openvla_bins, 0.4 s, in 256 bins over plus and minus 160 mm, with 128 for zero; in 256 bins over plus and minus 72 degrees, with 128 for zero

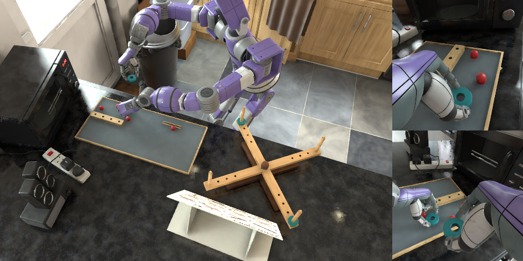R -325 -271 1614, 17 83 53, -91 34 -24, 24, tips 16 19 125, 15 71 125, 7 45 63, -11 43 56. L -356 -103 1653, -15 19 97, 94 -29 20, 22, tips 15 -20 124, 15 -70 125, 7 -44 64, -10 -42 57. Base. Camera 1345, 1 -57 -82

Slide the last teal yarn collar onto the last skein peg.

118 128 115 128 128 128 22 128 128 128 128 128 128 128 128 128 128 128 128 160 138 79 128 128 128 20 127 131 129 128 125 129 128 128 128 128 128 127 128 128 128
